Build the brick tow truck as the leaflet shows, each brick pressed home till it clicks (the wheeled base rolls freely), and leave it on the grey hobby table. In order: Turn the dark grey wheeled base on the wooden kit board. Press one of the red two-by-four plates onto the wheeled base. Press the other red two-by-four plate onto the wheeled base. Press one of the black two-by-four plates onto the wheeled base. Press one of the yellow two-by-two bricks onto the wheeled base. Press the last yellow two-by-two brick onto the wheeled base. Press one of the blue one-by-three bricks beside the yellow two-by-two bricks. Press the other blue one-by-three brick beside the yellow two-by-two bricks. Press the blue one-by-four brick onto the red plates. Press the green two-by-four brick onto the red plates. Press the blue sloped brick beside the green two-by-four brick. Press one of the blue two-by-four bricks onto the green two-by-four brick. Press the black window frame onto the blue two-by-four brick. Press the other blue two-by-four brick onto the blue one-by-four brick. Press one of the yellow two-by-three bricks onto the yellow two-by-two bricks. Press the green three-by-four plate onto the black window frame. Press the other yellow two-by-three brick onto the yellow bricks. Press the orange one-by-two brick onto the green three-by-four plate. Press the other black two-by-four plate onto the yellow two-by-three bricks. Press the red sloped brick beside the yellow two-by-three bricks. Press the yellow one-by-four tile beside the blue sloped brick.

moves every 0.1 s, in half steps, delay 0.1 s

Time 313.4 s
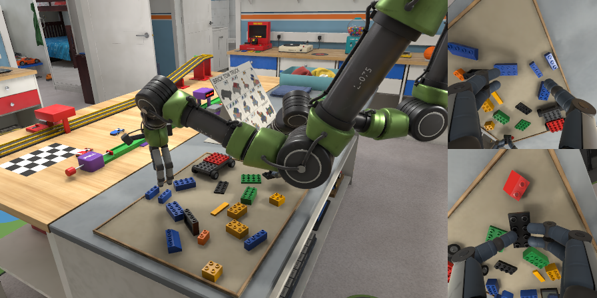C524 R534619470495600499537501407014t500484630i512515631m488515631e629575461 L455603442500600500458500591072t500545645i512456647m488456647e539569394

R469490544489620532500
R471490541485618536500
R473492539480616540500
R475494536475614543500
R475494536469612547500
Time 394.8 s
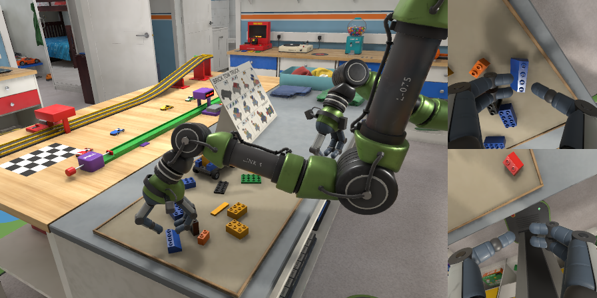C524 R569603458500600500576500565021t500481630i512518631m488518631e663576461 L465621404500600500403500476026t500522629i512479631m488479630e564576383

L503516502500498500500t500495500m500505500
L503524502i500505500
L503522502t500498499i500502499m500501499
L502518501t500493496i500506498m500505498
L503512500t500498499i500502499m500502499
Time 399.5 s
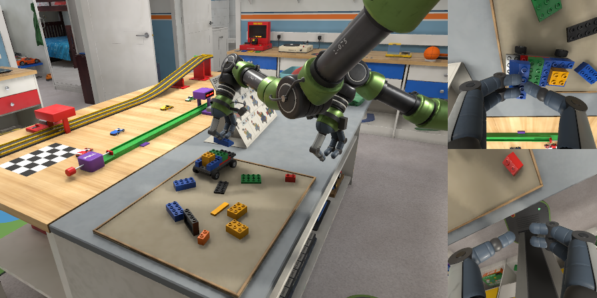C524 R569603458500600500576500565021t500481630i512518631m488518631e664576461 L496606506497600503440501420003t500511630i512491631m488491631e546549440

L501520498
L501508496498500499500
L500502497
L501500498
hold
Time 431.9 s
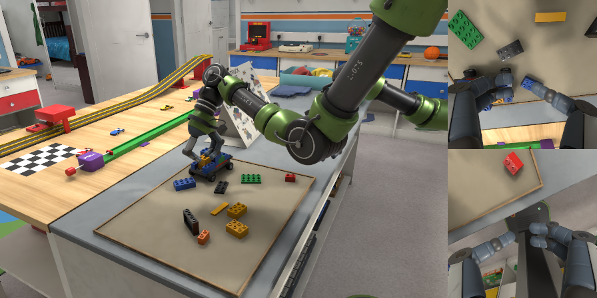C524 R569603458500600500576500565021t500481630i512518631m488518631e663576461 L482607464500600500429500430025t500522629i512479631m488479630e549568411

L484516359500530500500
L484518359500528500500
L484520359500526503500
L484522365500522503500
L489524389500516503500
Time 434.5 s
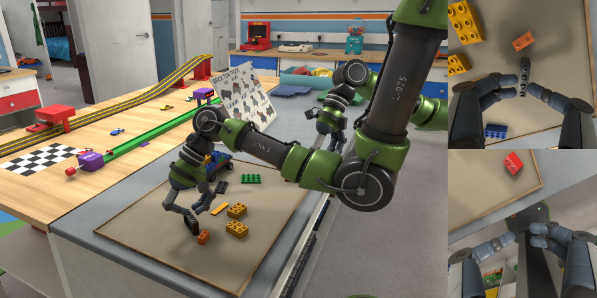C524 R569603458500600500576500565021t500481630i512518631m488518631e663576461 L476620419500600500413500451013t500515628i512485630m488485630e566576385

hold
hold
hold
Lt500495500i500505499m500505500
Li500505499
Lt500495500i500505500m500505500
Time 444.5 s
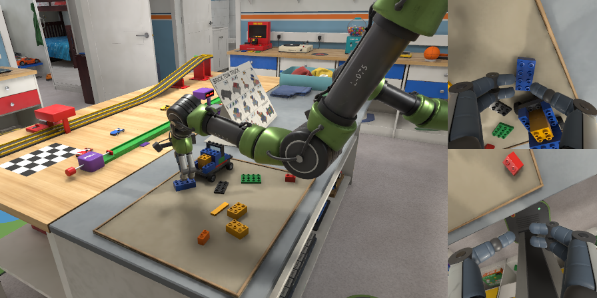C524 R569603458500600500576500565021t500481630i512518631m488518631e664576461 L467620469500600500461500592021t500520629i512482631m488482630e543569402

L499528502
L502526501
L503518500
L503512500
hold
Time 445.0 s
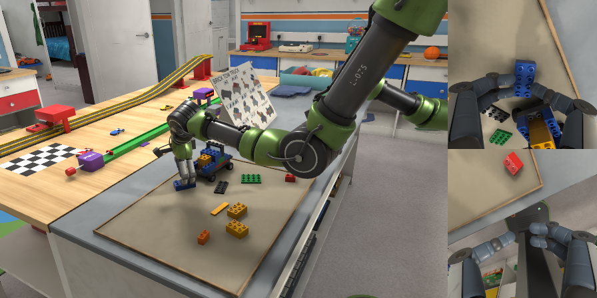C524 R569603458500600500576500565021t500481630i512518631m488518631e664576461 L466625470500600500461500592021t500520629i512482631m488482630e543569402

L501502498
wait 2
Lt500495500i500505500m500505500
hold
Lt500495500i500505500m500505500
Lt500499499i500501499m500501499
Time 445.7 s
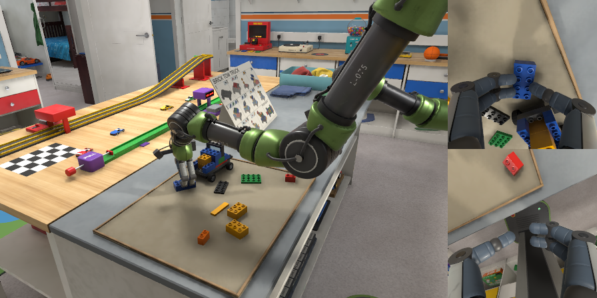C524 R569603458500600500576500565021t500481630i512518631m488518631e664576461 L466626469500600500461500592018t500518630i512483631m488483631e543569402

Lt500496497i500503498m500502498
hold
L500496500m500503498
L501490498
L501476498
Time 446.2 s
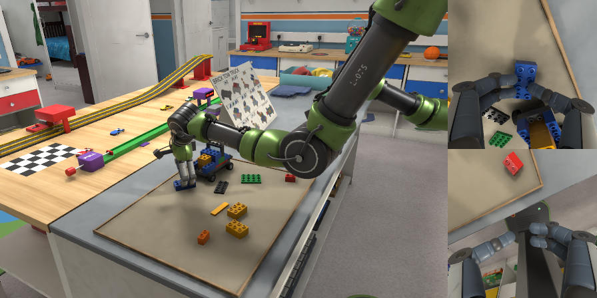C524 R569603458500600500576500565021t500481630i512518631m488518631e663576461 L466626469500600500461500592015t500517628i512485630m488484630e543569402

L503458500
L504432501500504500500
L506404505500506500500
L513390515500526500500
L529392532500556500500
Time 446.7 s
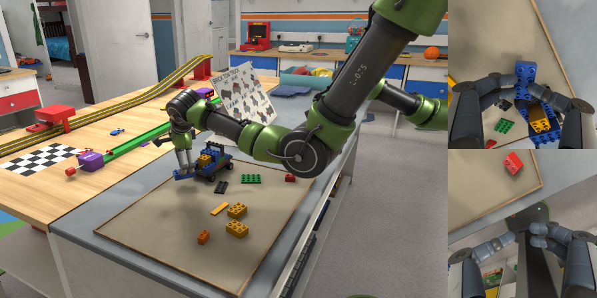C524 R569603458500600500576500565021t500481630i512518631m488518631e664576461 L467614470500600500463500593015t500517628i512485630m488484630e543569403

L544410548500586500500
L554436561500602500500
L561460572500610500500
L568478579500612500500
L566492575500598500500
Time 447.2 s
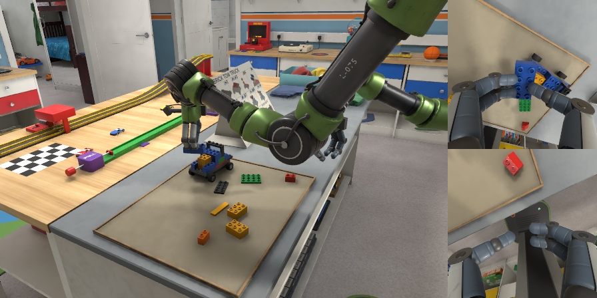C524 R569603458500600500576500565021t500481630i512518631m488518631e664576461 L476600481499600500523500597015t500517628i512485630m488484630e538564409

L556504562501572498500
L540512543501544498500
L521514521
L510512507
L503506500
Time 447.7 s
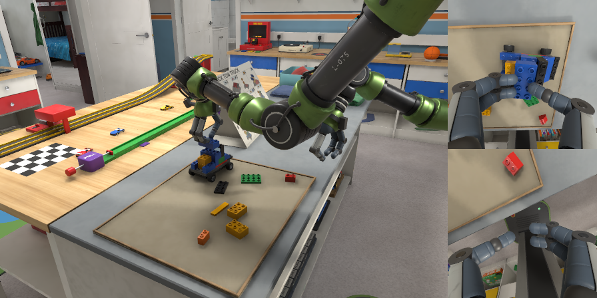C524 R569603458500600500576500565021t500481630i512518631m488518631e664576461 L485601491500600500561500580015t500517628i512485630m488484630e535560417

hold
hold
L505510504500496500500
L507522508502494501500
L507524508
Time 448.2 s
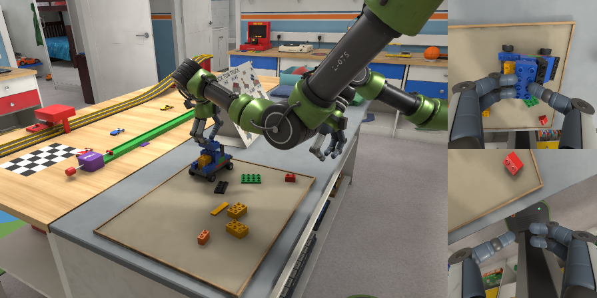C524 R569603458500600500576500565021t500481630i512518631m488518631e664576461 L485603491500600500560500580015t500517628i512485630m488484630e535560417

L505518506
hold
L504506501
L503504500
L501504498
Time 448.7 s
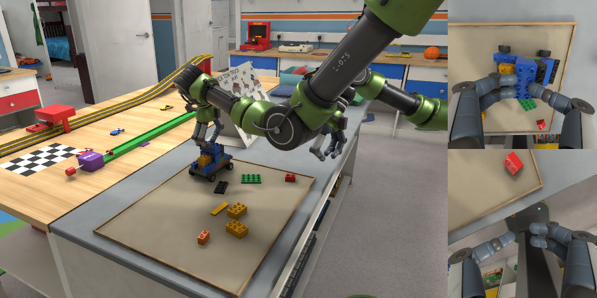C524 R569603458500600500576500565021t500481630i512518631m488518631e664576461 L485606493499600501559500581015t500517628i512485630m488484630e536560417

L501502498
hold
hold
L501508498
L502512497
L502520497
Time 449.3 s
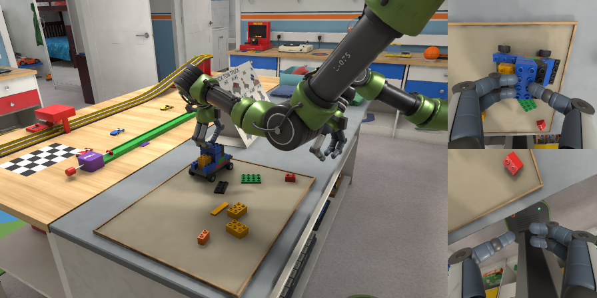C524 R569603458500600500576500565021t500481630i512518631m488518631e664576461 L486606493499600501559499581015t500517628i512485630m488485630e537560417

L504526495
L504532495
L505538494
hold
hold
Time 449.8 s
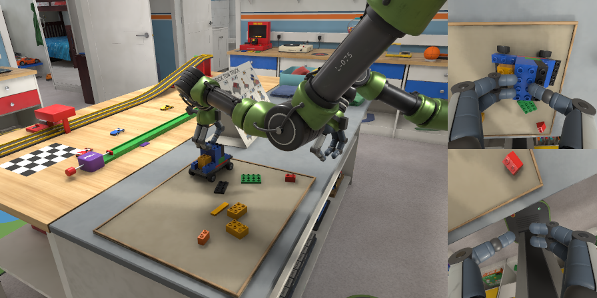C524 R569603457500600500576500565021t500481630i512518631m488518631e663576461 L486608493499600502559499581015t500516627i512484629m488484629e537561417

L503522492
L502512494
L501504496
L501498498
L501496498
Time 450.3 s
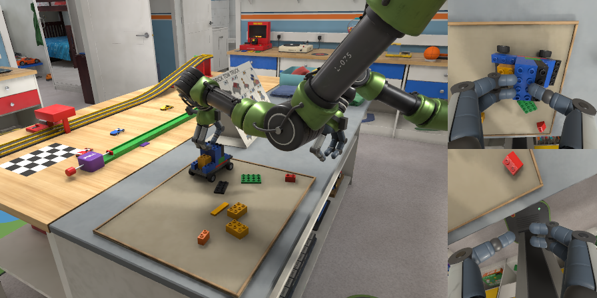C524 R569603458500600500576500565021t500481630i512518631m488518631e663576461 L486608493499600502559499581015t500516627i512484629m488484629e537561417

hold
hold
hold
Lt500499500i500501500m500501500
L501496498t500500499i500500499m500499500
L501492498t500502500i500498500m500498500
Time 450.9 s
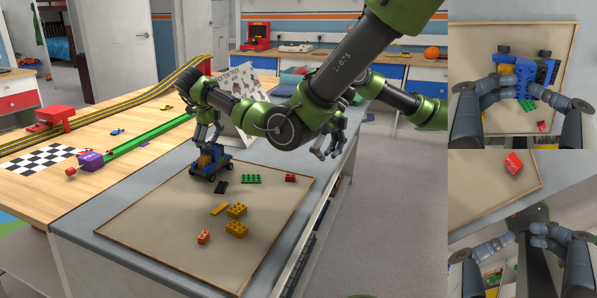C524 R569603458500600500576500565021t500481630i512518631m488518631e663576461 L486607493499600501559499581015t500517628i512485630m488484630e537561417

L502486497t500503500i500497500m500497500
L498468489500498500500t500507500i500492500m500493500
R498500496 L494452475500494500500t500509501i500491500m500491500
R479504484 L482454438500482500500
R457508467500498500500 L470466404500470500500t500504501
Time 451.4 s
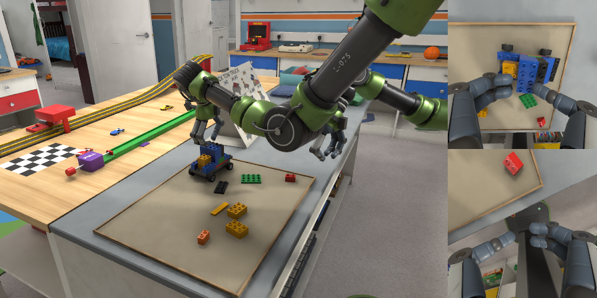C524 R569603457500600500576500565021t500481630i512518631m488518631e664576461 L485602490499600501557500582031t500525628i512477630m488477630e537561417

R429516448 L462486375498458499500t500502501m500498501
R408520435500496500500 L457496365498448499500
R396522426500496500500 L457504362498442499500
R391522422499494502500 L457506362498436499500
R389522421499494502500 L459506363500434500500
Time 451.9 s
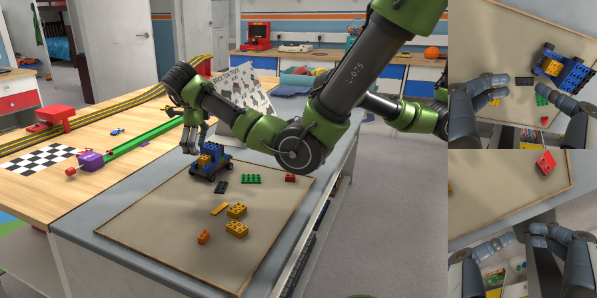C524 R553606447501600501575499566021t500481630i512518631m488518631e650577462 L477600466500600501528499596036t500527630i512474630m488473631e540567404

R391524422499494502500 L459504363500432500500
R390524424500494503500 L459504363499432502500
R390524424500494503500 L459506363497432500500
R390522424499494502500 L459506363497434500500
R390522424499494502500 L459506363498436499500
